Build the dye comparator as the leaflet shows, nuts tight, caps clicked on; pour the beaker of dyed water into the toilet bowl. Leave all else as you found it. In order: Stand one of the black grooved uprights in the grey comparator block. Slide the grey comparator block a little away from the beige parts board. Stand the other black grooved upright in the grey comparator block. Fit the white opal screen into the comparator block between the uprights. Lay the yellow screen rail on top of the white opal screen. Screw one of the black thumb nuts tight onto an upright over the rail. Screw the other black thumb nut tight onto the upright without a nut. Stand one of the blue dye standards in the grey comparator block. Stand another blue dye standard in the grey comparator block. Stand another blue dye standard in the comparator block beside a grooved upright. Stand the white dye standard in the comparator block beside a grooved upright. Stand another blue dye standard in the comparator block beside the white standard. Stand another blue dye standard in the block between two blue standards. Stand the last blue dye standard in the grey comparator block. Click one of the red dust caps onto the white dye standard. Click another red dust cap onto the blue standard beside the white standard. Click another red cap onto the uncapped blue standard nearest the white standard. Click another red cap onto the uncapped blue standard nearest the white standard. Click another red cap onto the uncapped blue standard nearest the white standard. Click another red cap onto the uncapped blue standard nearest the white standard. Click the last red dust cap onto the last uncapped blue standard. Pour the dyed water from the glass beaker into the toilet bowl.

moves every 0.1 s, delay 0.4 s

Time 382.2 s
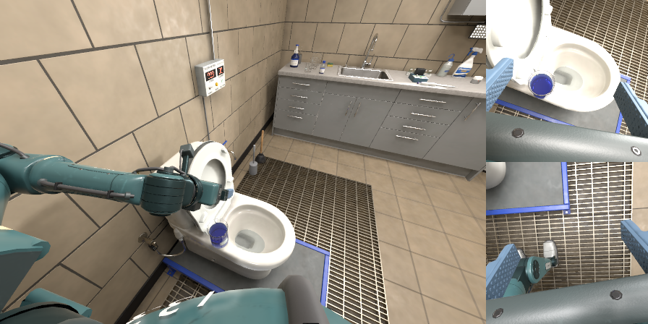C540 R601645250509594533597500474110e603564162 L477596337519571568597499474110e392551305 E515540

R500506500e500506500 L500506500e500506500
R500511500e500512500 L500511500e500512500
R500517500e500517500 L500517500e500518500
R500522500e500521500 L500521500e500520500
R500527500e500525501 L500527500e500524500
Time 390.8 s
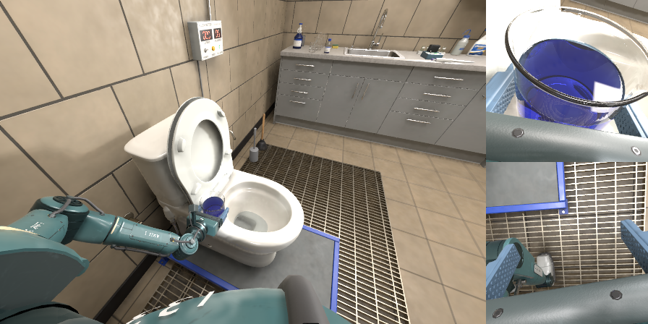C540 R601645250509594533597500474110e603564162 L472651362529532590595500470089e404581300 E515540

L526494522502500507500e525504515
L525496524503500508500e527504514
L525498524503500509500e529504513
L524498524503500509500e530503513
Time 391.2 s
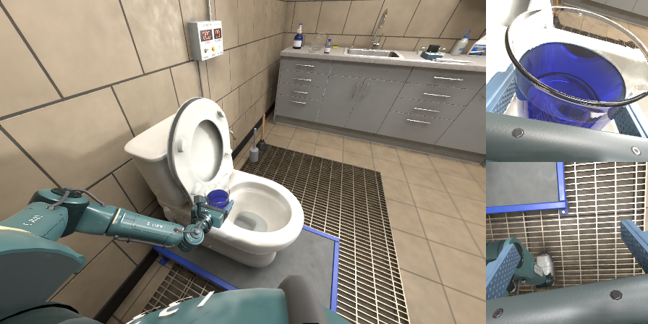C540 R601645250509594533597500474110e603564162 L478643365528531591595503470089e405578303 E515540

L522498522503501510500
L518497520504501511500
L510497514504500512500
L502496508504500513500
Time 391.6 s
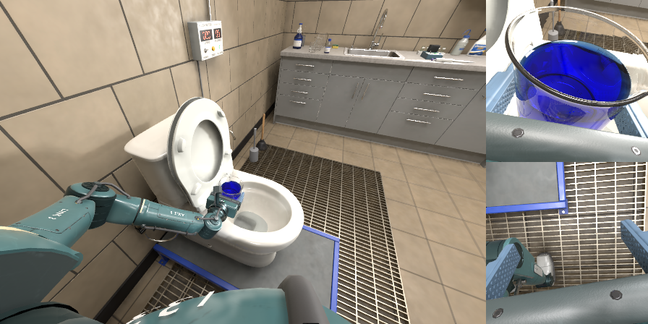C540 R601645250509594533597500474110e603565162 L488642376524531592594515471089e416580309 E515540

L497496503504500514500
L496496501505500514500
L496497501505500514500e507497504
L496497501505500514500e507496504
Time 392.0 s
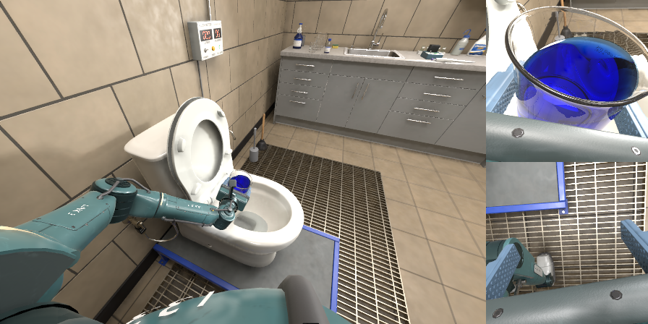C540 R601645250509594533597500474110e603564162 L494641383519530593590532471089e426580313 E515540

L497497502505500513500e507498503
L497498501505500513500
L497498501505500513500
L498499500504500513500
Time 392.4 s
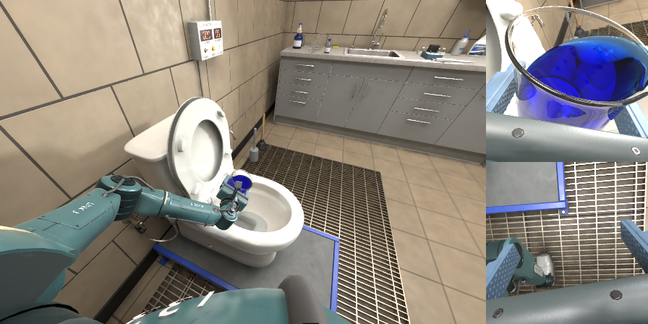C540 R601645250509594533597500474110e603564162 L493641384514528595582551473089e428580314 E515540

L499499500504500513500
L499499500505500513500
L499500500505500513500
L500501499504500513500e511501501
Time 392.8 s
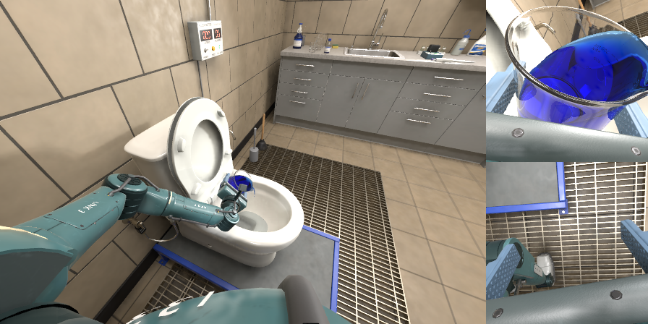C540 R601645250509594533597500474110e603564162 L492640384509524597572565477089e431579315 E515540

L501501499504500513500
L501501500505501513500
L501502500504501513500
L501502499504500513500
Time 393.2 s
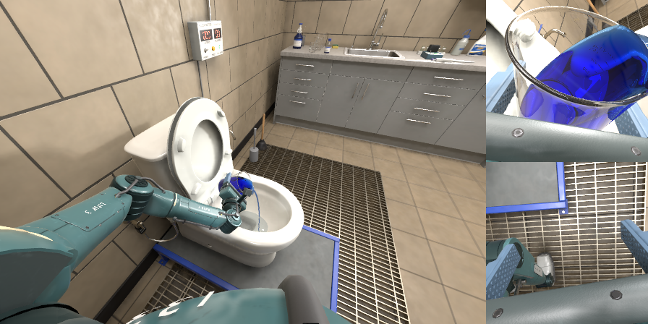C540 R601645250509594533597500474110e603564162 L491641384505519598557580482089e434580315 E515540

L502502499504500513500
L502502499504500512500
L502499499504500512500
L503497499504500512500e511500501
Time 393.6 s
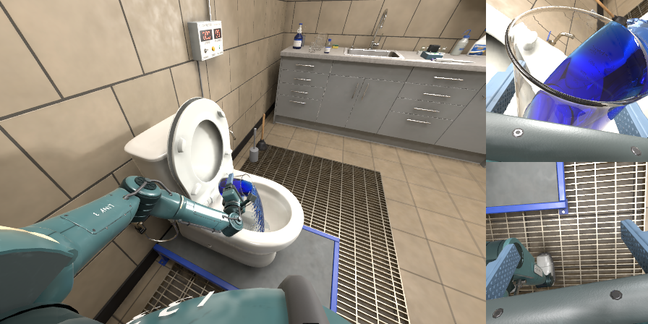C540 R601645250509594533597500474110e603565162 L492642384503515599542589485089e439581315 E515540

L504495499504500512500
L504493499505500512500
L504493498504500512500
L504493498504500512500
